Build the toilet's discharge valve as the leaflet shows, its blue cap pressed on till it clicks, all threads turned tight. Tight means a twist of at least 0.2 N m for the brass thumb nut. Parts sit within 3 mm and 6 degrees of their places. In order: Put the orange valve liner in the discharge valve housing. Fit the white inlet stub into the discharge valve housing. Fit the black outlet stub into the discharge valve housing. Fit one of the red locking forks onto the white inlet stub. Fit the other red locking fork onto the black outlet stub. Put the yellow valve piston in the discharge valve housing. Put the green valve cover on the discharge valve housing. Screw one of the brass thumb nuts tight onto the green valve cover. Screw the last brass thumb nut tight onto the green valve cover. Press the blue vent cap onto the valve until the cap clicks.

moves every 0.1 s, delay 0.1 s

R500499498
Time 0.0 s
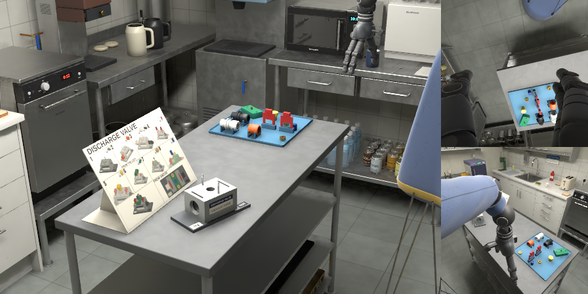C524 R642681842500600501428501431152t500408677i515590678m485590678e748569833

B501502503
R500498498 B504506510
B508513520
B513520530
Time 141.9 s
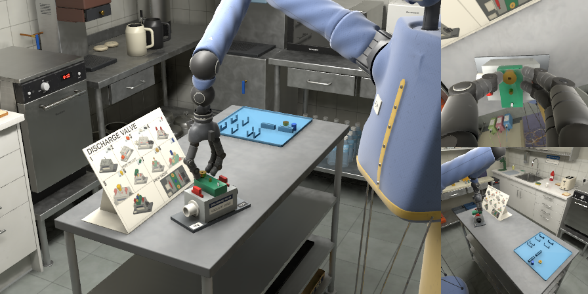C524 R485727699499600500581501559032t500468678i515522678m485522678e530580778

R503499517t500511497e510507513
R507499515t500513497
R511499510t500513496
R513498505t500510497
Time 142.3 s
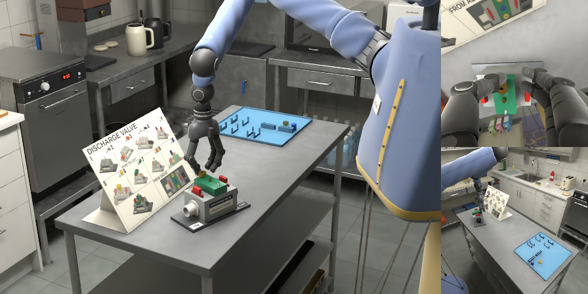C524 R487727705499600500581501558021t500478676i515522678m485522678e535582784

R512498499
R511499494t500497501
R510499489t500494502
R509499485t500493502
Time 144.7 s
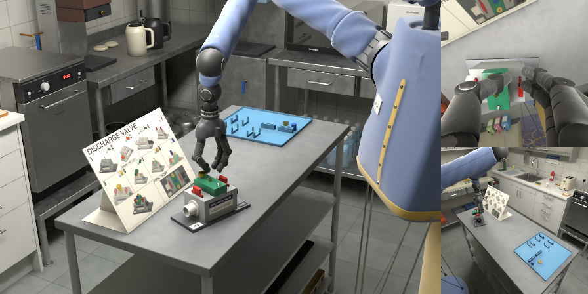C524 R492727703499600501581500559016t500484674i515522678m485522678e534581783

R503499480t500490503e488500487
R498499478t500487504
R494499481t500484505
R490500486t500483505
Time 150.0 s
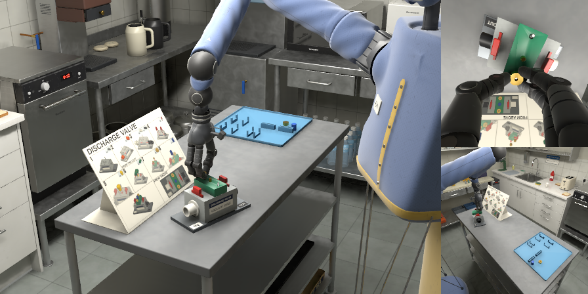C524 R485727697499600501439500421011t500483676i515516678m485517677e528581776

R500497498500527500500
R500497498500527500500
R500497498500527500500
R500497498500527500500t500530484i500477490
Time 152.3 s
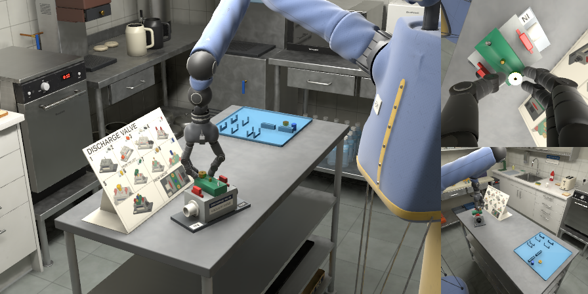C524 R484727696500600500400500498030t500473677i515526678m485525678e528583777

R501499500500470501500
R502499500500463501500e501498500
R502499500501461500500
R501498500501461500500
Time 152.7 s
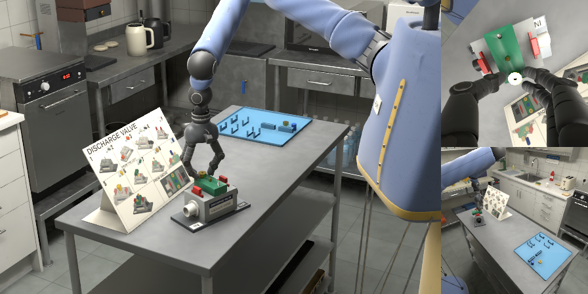C524 R485727696499600500411499455030t500473677i515526678m485526678e528581776

R500498500500461500500e501498500
R501498500500461500500
R501499500500461500500
R501498499500461501500
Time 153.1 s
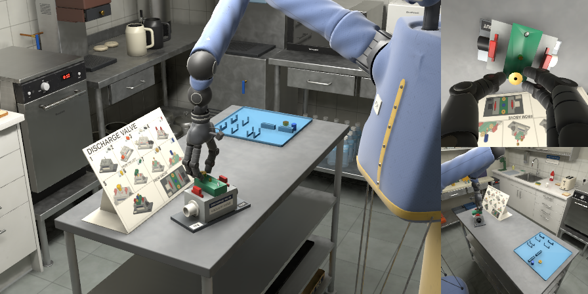C524 R484727697499600501450500413030t500473677i515526678m485526678e528578774

R501498499500461501500
R501498499500462500500e500497498
R500499500501461500500
R501499500501461500500
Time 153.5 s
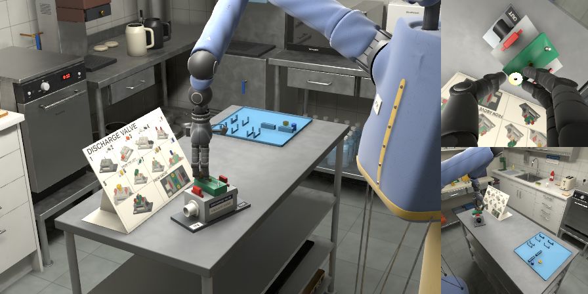C524 R484727697499600500505500400031t500473677i515526678m485526678e528575772

R504500500501461500500i500498500
R508500501501460499500i500495499e499499498
R511501504501459499500i500493499
R510500504501458499500i500494499
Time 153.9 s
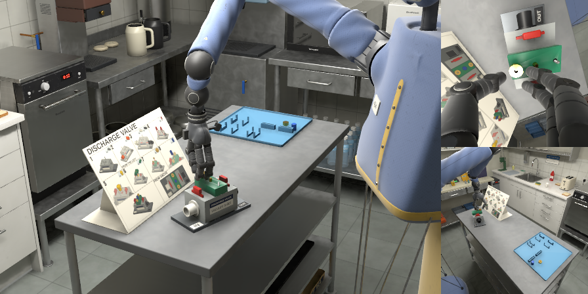C524 R483727696499600501558501419031t500473677i515526678m485526678e528573771

R502498499500459500500i500499500
R498499496501460500500i500501500
R498500496501461500500
R500499496500461500500
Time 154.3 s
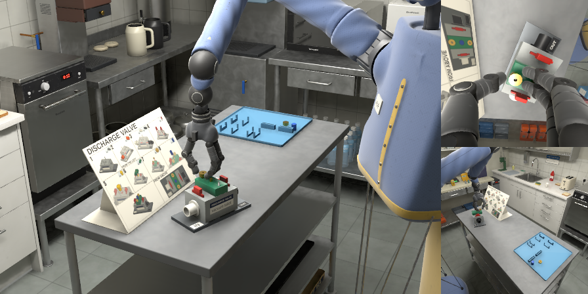C524 R484727697499600501594501466029t500473677i515524678m485525677e526569766

R502499499500464500500i500501500m500502501e499498497
R502499500500477500500
R502498499500492500500
hold
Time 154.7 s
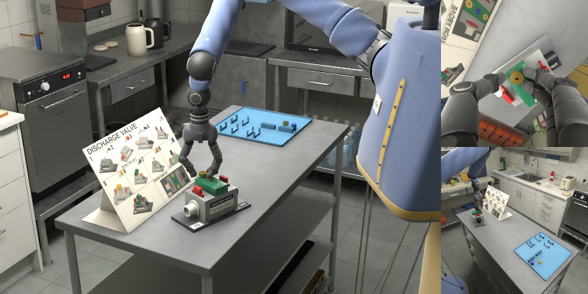C524 R483727696499600501600501507030t500473677i515525678m485526678e526567765

hold
Rt500504500i500496500m500496500
Rt500508500i500493500m500492500
Rt500508497i500494498m500494498
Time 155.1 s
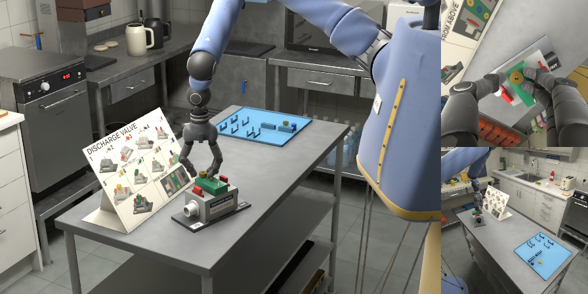C524 R483727696499600501600500507027t500474677i515524678m485524678e526567765

Rt500503500i500497500m500497500
Rt500504500i500501500m500495500
Rt500497502m500497501
Rm500496500
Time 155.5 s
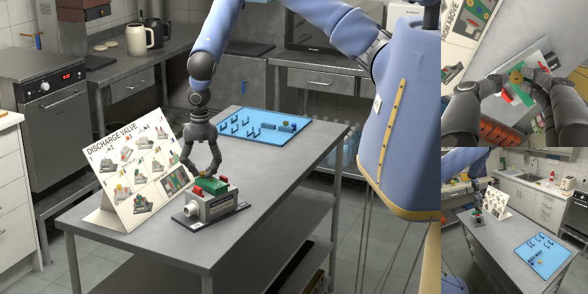C524 R483727696499600501600501507017t500480676i515521678m485519678e526567765

R501499499t500509496i500492497m500494497
Rt500522490i500483494m500485493
Rt500532484i500475490m500477489
R501498500500502500500t500524488i500480492m500481492
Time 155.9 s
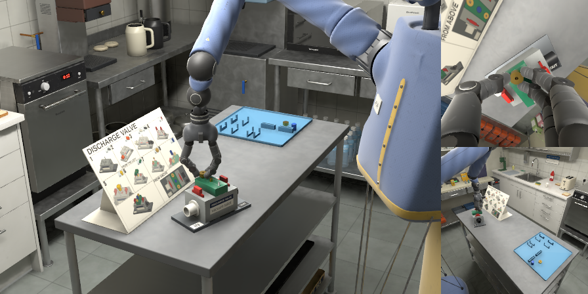C524 R483727696499600501600500507012t500483675i515519677m485516677e526567765

R501497500500511501500t500519491i500484494m500485494
R502497501501521501500t500520491i500483494m500483494
R502497501500526501500t500523489i500480492m500481492
R502497501500527500500t500526486i500478491m500478490
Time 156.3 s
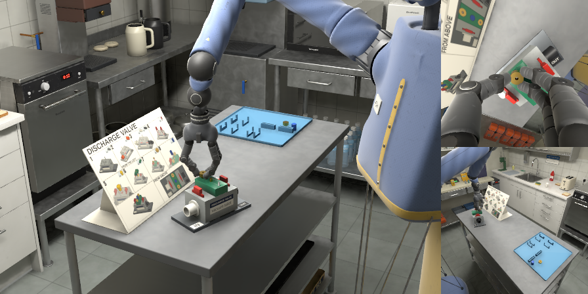C524 R483727696499600501598501482012t500483675i515519677m485516677e526568766

R502497501500527500500t500528485i500477490
R502497501500527500500e501509508
R502497500500527500500m500478490
R502497500500527500500
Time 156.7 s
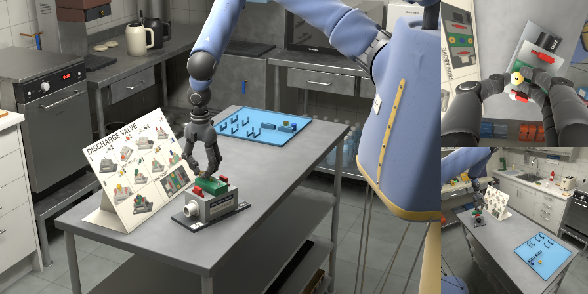C524 R483727697499600501586501449012t500483675i515519677m485516677e527570768

R503497500500527501500
R503497500500528501500
R502497500500527500500
R502497499500527500500e500509506
